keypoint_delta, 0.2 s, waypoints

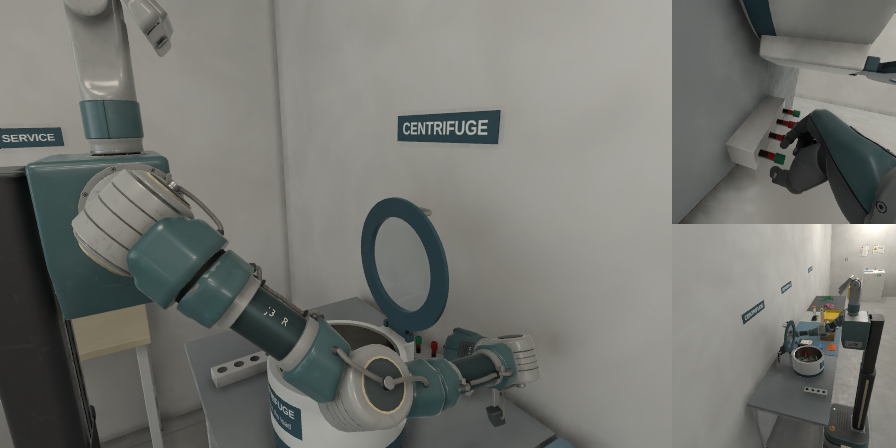R 284 518 761, 42 57 71, -86 1 51, 17, tips 14 25 124, 15 69 126, 6 44 74, -10 40 66, -22 39 59. Base. Camera 605, -1 25 97, 100 3 0

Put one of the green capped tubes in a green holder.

R502500505496501501504501497t500502500i500498500m500500500r500500500l500500500
